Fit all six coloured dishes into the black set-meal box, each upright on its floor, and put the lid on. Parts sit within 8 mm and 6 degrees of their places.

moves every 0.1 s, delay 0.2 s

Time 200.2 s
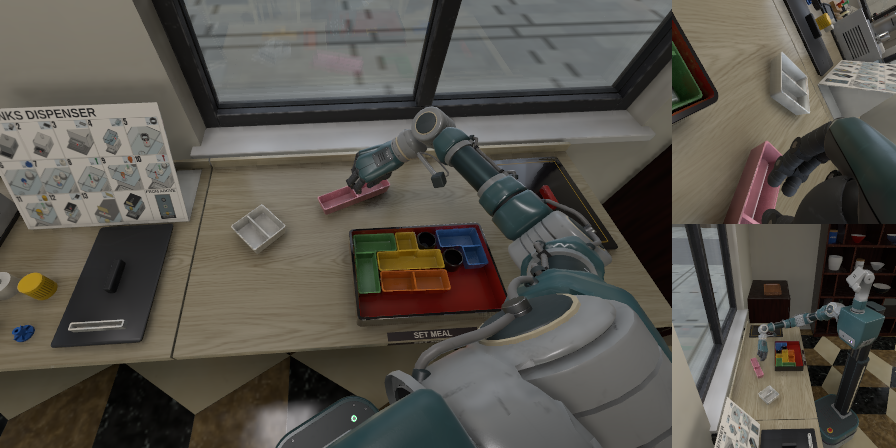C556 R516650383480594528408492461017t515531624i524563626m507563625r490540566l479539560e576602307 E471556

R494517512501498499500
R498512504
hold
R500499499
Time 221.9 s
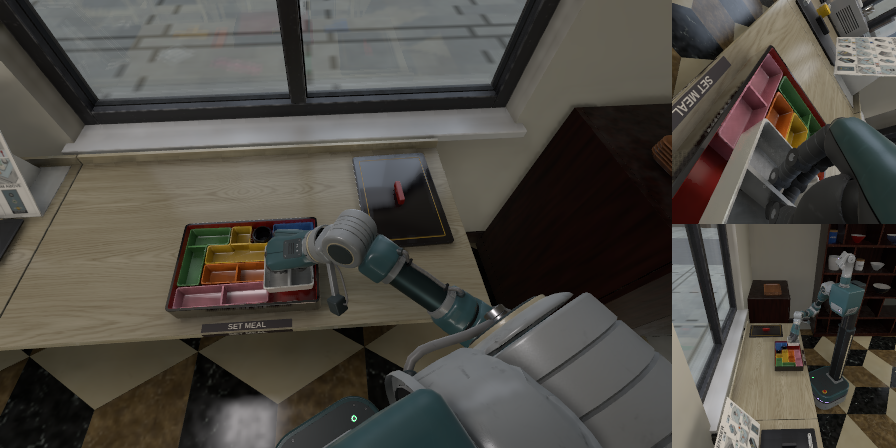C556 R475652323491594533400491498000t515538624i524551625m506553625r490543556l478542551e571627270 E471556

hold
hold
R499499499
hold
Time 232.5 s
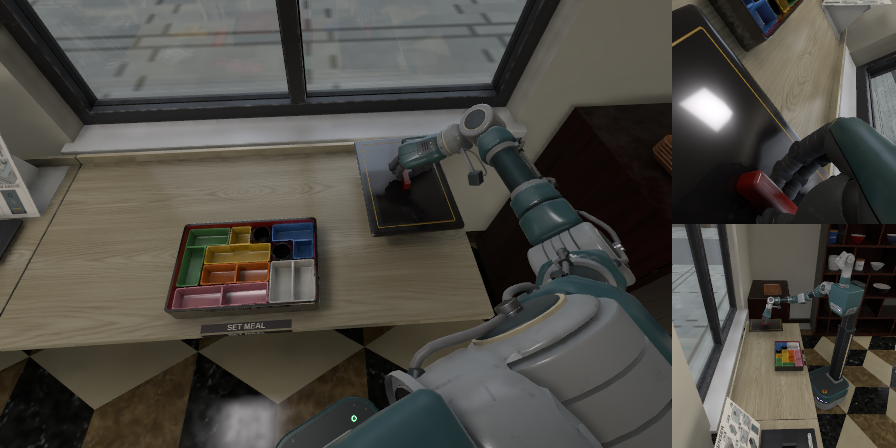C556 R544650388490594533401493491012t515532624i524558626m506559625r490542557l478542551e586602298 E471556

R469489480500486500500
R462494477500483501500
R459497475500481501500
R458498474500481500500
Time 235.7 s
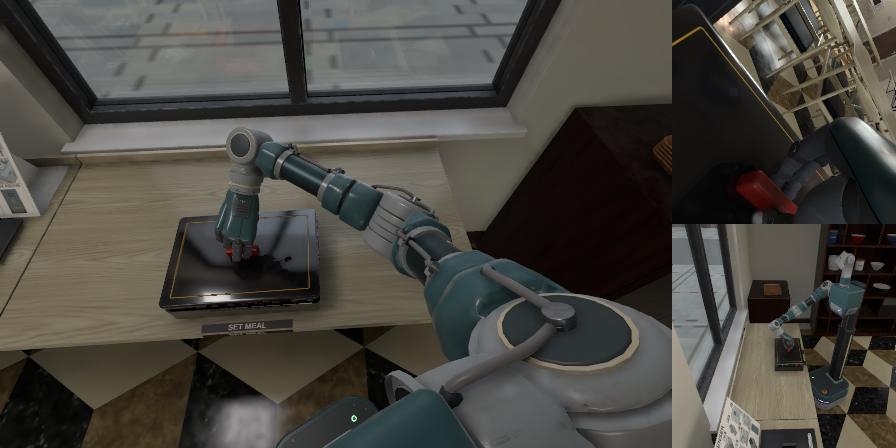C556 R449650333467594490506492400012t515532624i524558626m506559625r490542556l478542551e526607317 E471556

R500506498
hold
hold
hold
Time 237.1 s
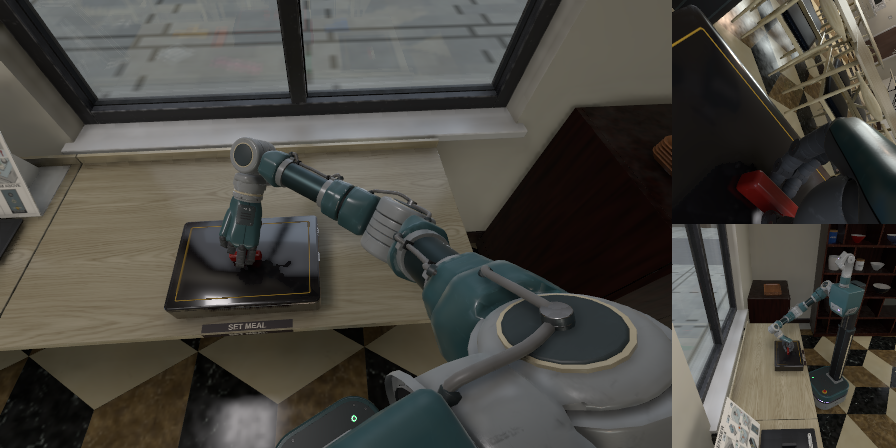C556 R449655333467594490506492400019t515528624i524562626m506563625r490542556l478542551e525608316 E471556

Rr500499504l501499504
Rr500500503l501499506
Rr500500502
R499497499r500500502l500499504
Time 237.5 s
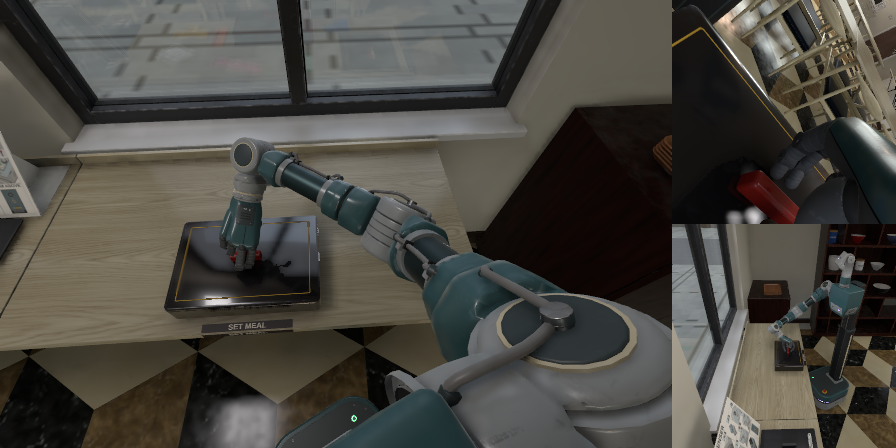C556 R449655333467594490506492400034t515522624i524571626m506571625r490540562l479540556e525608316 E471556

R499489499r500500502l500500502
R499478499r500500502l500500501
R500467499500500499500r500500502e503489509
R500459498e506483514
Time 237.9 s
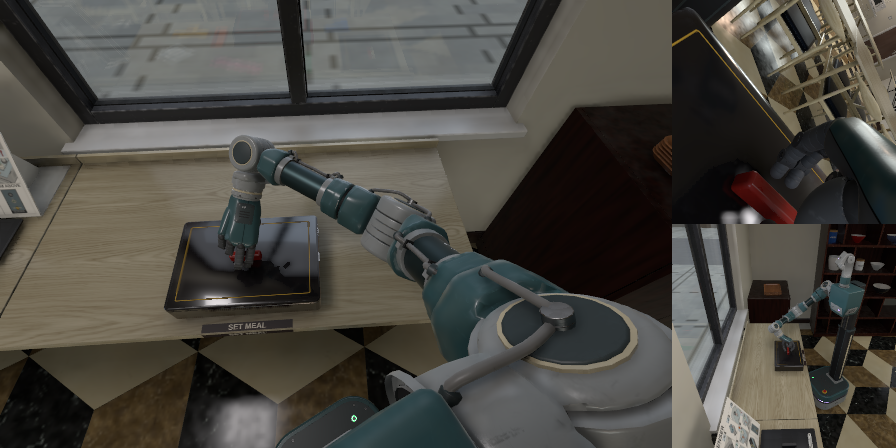C556 R449651333467594491506492400034t515522624i524572626m506571625r490540564l479539559e525607317 E471556

R500457499e507479516
R500460499e507478516
R500465499e504480513
R500471498e503483511
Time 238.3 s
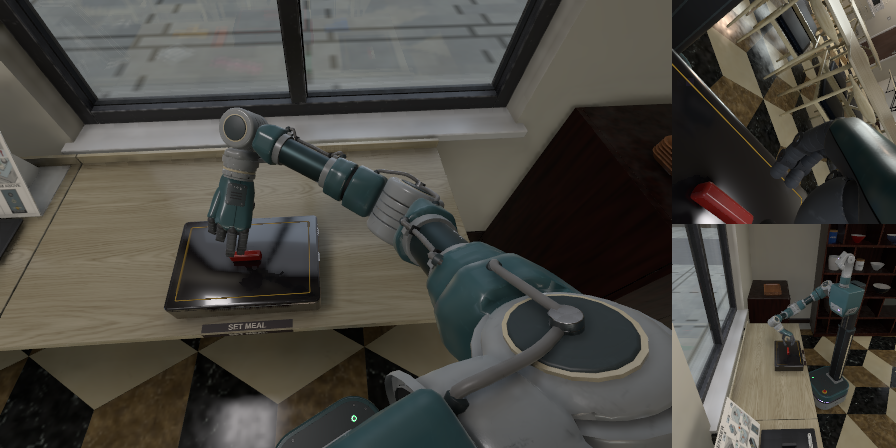C556 R449635333468594491506492400034t515522624i524572626m506571625r490540565l479539559e528600323 E471556

R500483498e501489507
hold
hold
hold
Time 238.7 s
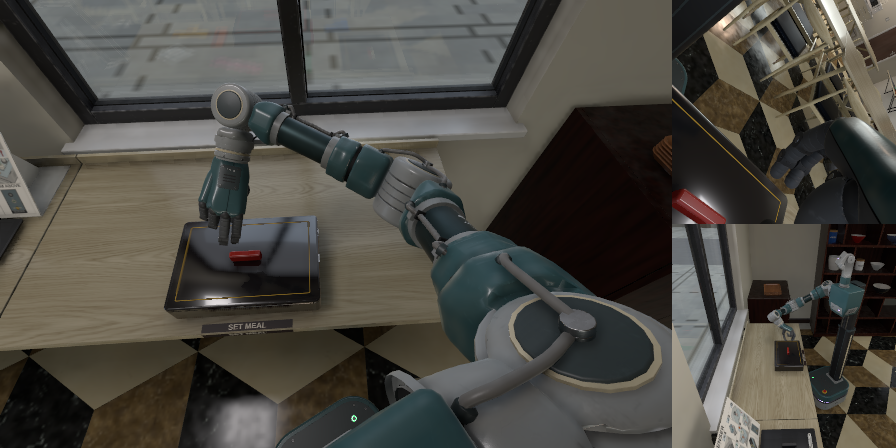C556 R449627333468594491506492400034t515522624i524572626m506571625r490540565l479539559e529595325 E471556

hold
hold
hold
hold
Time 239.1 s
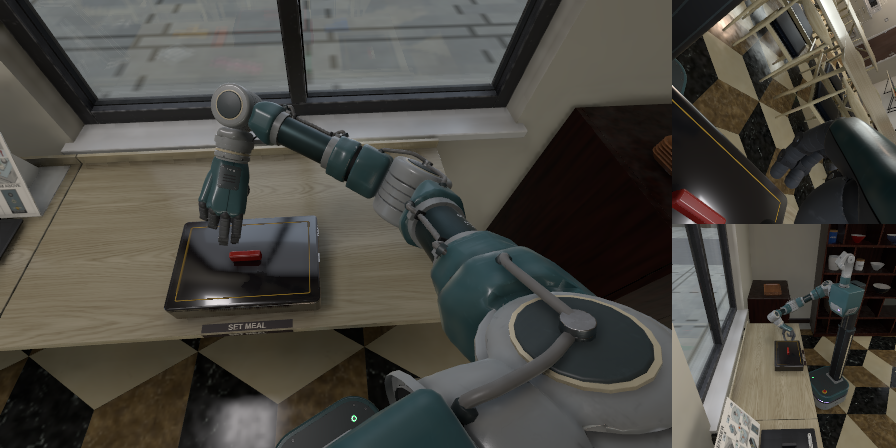C556 R449627333468594490506492401034t515522624i524572626m506571625r490540565l479539559e529595325 E471556

hold
hold
hold
hold
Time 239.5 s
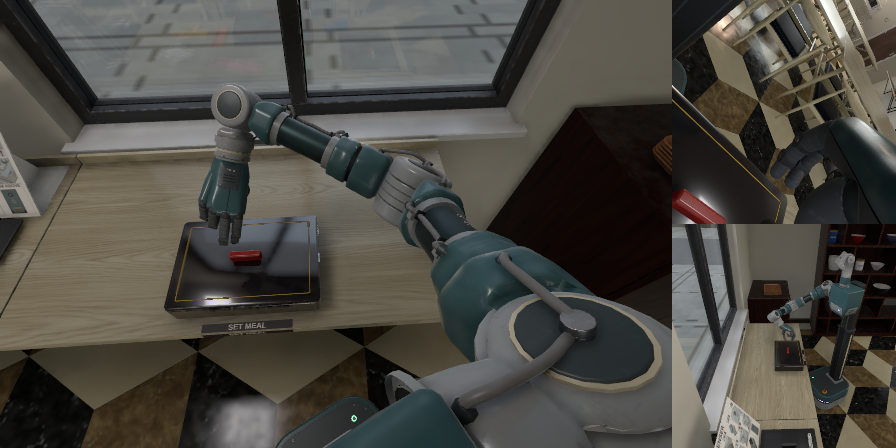C556 R449627333468594490506492401034t515522624i524572626m506571625r490540565l479539559e529595325 E471556

done
